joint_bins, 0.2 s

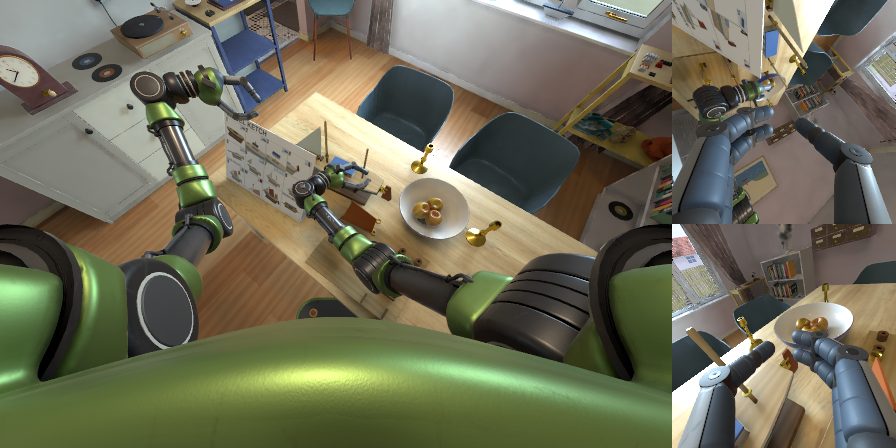R joints -39 23 61 -88 -82 -159, 583 -105 1009, 12 -97 -21, -98 -9 -16, 19, tips 0 -19 146, 12 17 146, -12 17 146. L joints 23 38 81 83 -84 159, 678 242 1227, 4 -84 -54, 77 -32 55, 24, tips 0 21 145, 12 -20 146, -12 -19 146. Torso joints 707. Base. Head 0 66. Camera 95 2 1689, 41 0 -91, 0 -100 0

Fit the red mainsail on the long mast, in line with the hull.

129 131 139 143 103 126 39 128 128 128 128 128 128 128 128 128 128 128 128 128 128 128 47 128 128 128 128 128 128 128 128 128 128 128 128 128 128 128
